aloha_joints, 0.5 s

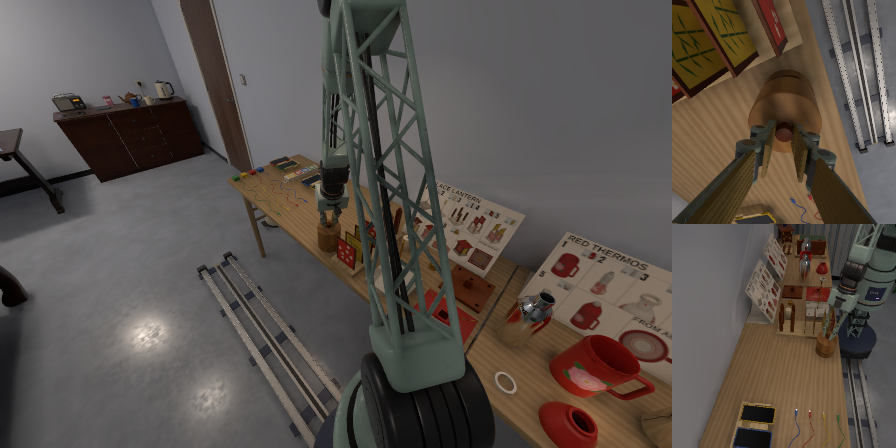R joints 31 38 125 1 -4 -1, 661 -383 147, 31 -19 -93, 52 85 0, 24. Torso joints 166. Camera 42 152 825, 56 -52 -64, -68 -73 0
[0.545, 0.661, 2.181, 0.011, -0.067, -0.010, 0.14, 0.166]

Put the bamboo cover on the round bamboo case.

[0.545, 0.678, 2.183, 0.015, -0.086, -0.015, 0.11, 0.166]
